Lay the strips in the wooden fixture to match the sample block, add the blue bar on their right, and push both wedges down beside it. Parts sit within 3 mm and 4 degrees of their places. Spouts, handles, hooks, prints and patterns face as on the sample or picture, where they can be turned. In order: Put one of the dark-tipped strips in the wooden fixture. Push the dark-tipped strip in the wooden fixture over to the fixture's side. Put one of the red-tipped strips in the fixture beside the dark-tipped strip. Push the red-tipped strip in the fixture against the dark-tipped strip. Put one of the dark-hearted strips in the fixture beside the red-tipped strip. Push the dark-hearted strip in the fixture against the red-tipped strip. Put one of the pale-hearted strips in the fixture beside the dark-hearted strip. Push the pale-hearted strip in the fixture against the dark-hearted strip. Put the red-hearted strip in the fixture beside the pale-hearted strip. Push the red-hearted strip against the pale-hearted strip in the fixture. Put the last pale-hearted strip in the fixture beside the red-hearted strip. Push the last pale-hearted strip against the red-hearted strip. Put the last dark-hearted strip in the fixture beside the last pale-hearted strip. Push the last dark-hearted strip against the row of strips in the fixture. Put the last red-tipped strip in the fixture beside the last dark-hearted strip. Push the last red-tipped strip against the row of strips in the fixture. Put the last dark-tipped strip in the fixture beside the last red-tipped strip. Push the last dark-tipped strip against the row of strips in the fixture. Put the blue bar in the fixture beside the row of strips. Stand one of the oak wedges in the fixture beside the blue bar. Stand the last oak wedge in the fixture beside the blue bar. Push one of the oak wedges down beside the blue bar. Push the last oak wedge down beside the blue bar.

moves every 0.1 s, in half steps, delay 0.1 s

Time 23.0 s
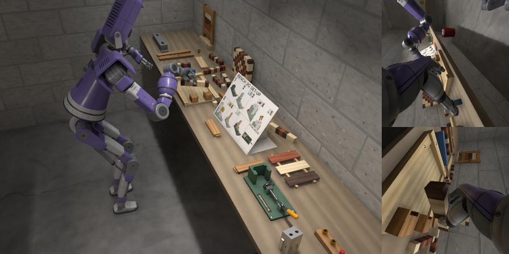C536 R505750720577564495505501600022t516526625i524563626m507563625r490543555e454754635 L422757793574562525468500595096t515512623i521394624m504394625r487393622e328752764

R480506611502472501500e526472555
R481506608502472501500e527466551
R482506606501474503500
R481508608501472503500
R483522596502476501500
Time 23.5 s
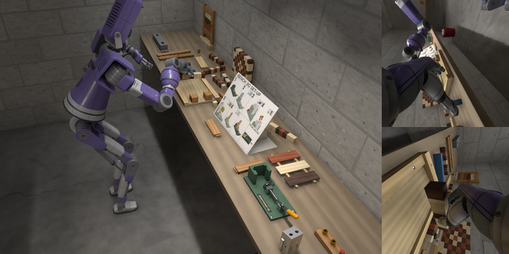C536 R500752750575565514481501598022t516526625i524563626m507563625r490543555e458748652 L422756793574562525468500595096t515512623i521394624m504394625r487393622e328752764

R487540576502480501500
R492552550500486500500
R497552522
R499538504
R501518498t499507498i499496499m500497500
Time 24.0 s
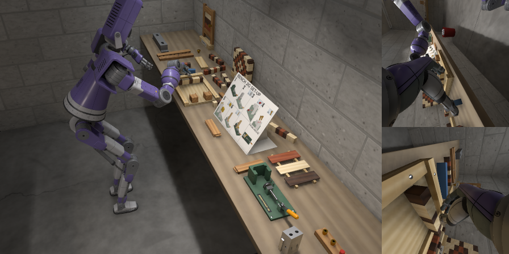C536 R497762765573565523469501595005t517537622i523556624m506557623r490543555e456746662 L422757793574562525468500595096t515512623i521394624m504394625r487393622e328752764

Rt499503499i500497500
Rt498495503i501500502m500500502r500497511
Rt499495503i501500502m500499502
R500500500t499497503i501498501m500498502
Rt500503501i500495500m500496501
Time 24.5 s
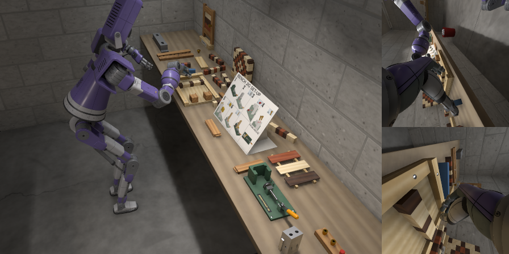C536 R497763765573565524469500595004t515536624i524555626m506556625r490540565e456747661 L422757793574562525468500595096t515512623i521394624m504394625r487393622e328752764

R501498498t500499500i500502500m500504500
R504492487496500501500t500492500i500512500m500510500
R511484472491500503500t500486500i501518500m500516500
R520476454484500503500t500482500i500520500m500518500
R525474443480500504500t500482500i500519500m500518500
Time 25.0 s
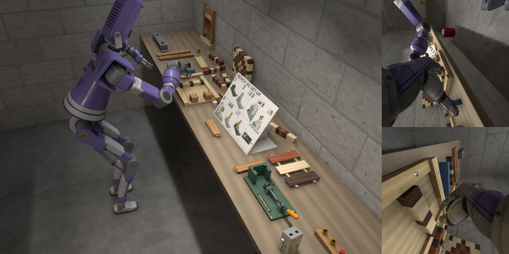C536 R499761761572567521469504595023t515528625i524565626m506566626r490540566e457746660 L422757793574562525468500595096t515512623i521394624m504394625r487393622e328752764

R521490448482500504500t500484500i499516500m500516500
R513510468488500504500
R506514487
hold
hold
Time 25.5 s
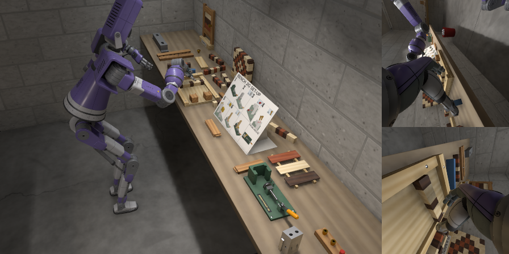C536 R502761751570570513468514594060t515510625i524584626m506584626r490540566e462743655 L422757793574562525468500595096t515512623i521394624m504394625r487393622e328752764

hold
R498510499
R499520497
R501524498500502500500
R500520500
R500514500
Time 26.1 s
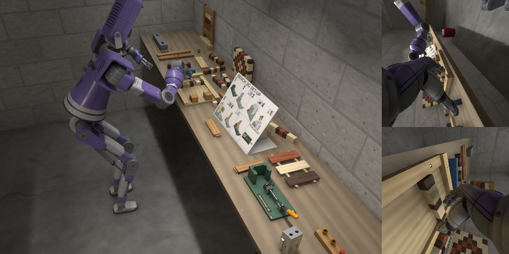C536 R503765751570570513469514594060t515510625i524584626m506585626r490540566e461744655 L422757793574562525468500595096t515512623i521394624m504394625r487393622e328752764

R500510500
R499508504
R497506508
R499506510
R499506510i502502500
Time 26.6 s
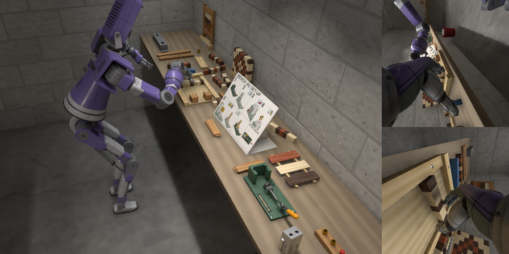C536 R502766752570570513469513594059t515510625i522583625m506585626r490540566e460745655 L422757793574562525468500595096t515512623i521394624m504394625r487393622e328752764

R499506510i502502500
R497506508
R497506508i502500500
R497506509
R497506509
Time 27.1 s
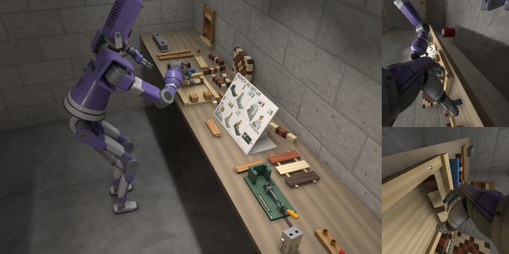C536 R501767755570570513469514594061t515509625i524586625m506585626r490540566e460745657 L422757793574562525468500595096t515512623i521394624m504394625r487393622e328752764

R497506508
R497506508
R497506509i500499500
R496504513i500498500
R495500515
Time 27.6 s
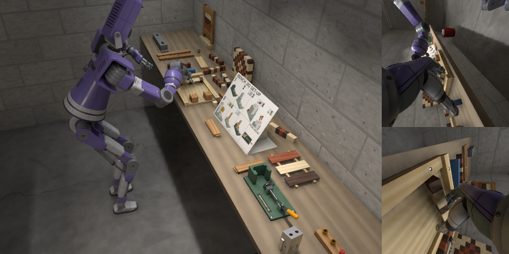C536 R500768757570570513469514594061t515509625i525586625m506585626r490540566e459745659 L422757793574562525468500595096t515512623i521394624m504394625r487393622e328752764

R497484509i499499500
R499468504
R502452501
R500444500
R500448500
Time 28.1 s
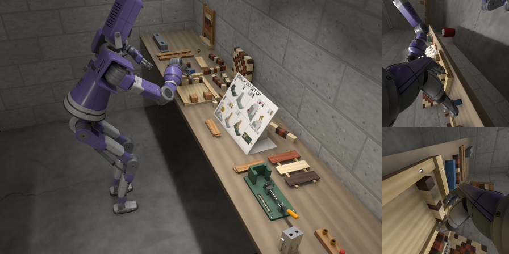C536 R500761759570570513469514594060t515509625i524584625m506585626r490540566e460743662 L422757793574562525468500595096t515512623i521394624m504394625r487393622e328752764

R500464500
R500480500
hold
R500500500
hold
Rt500502500i500497500m500497500
R500502500506500502500t500504500i500495500m500495500
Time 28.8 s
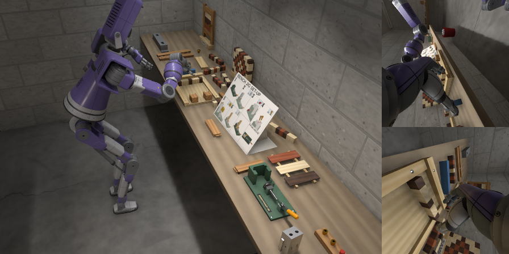C536 R500755759570570513469514594060t515509625i524584625m506585626r490540566e462739663 L422757793574562525468500595096t515512623i521394624m504394625r487393622e328752764

R499506502512500502500i500495500m500495500
R497510501520500504500t500504500i500495500m500495500
R497510503525500506500t500504500i500496500m500496500
R497514503531500508500t500504500
R497516503533500509500m500498500
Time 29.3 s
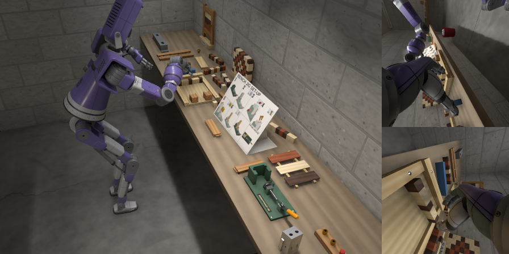C536 R499756760568570521469501595049t515514625i524578625m506578626r490540566e460744659 L422757793574562525468500595096t515512623i521394624m504394625r487393622e328752764

R495516503534500507500t500507499i500496500m500496499r500500498
R497516501534500507500t500501500i500499500m500499500r500500499
R497516501531500508500m500501500r501500500
R497512501527500507500i500502500m500502500r500500501
R497510501522500505500
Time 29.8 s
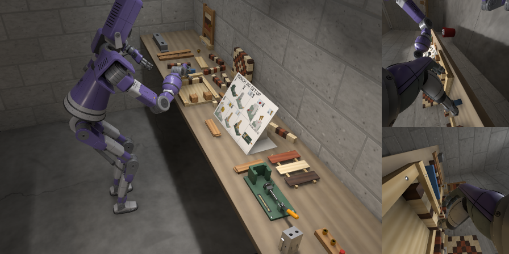C536 R498760761562566542470471591042t515519624i524575625m506575625r490540565e453753652 L422757793574562525468500595096t515512623i521394624m504394625r487393622e328752764

R497508501516500503500
hold
R500502500
hold
hold
R499516502
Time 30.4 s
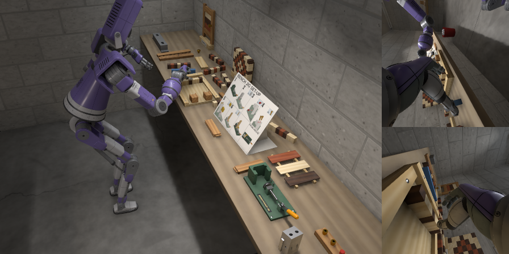C536 R498761762561562549471460587044t515518625i524576625m506576625r490540566e451756650 L422757793574562525468500595096t515512623i521394624m504394625r487393622e328752764

R499532504
R497538508
R495532515
R492520525
R489506532
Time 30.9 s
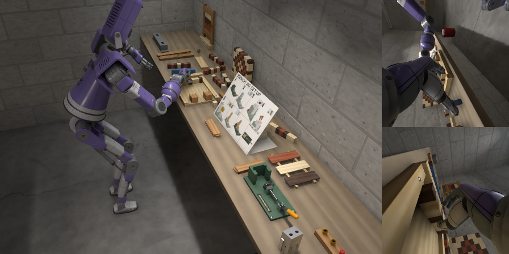C536 R497768763561562549471460587044t515518625i524576625m506576625r490540566e449757651 L422757793574562525468500595096t515512623i521394624m504394625r487393622e328752764

R487500538
R487500538
R489500534
R489498532
R489498526t500502499e502490520
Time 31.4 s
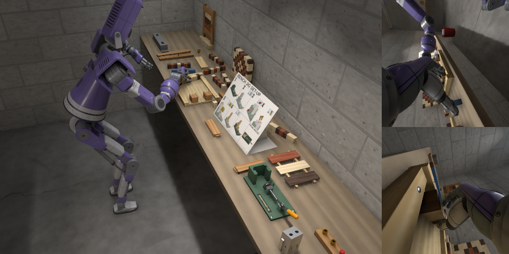C536 R494769772561562549471460587046t515516625i524576625m506576625r490540566e447756659 L422757793574562525468500595096t515512623i521394624m504394625r487393622e328752764

R491500520e506490513
R496502511t500502499
Rt500501500
hold
Rt501503500
Rt501504500
Lr500502500
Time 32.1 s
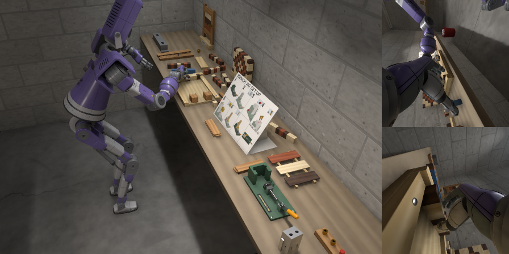C536 R493769777561562549471460587046t514516624i524576625m506576625r490540566e447754663 L422757793574562525468500595096t515512623i521394624m504394625r487393622e328752764

Li501500500m501500500r500520501
Rt502504500 Li502500500r501552487
Rt502505500 Lm502500500r502563458
Li502500500r502543447
Lr502516459
Lr501502485
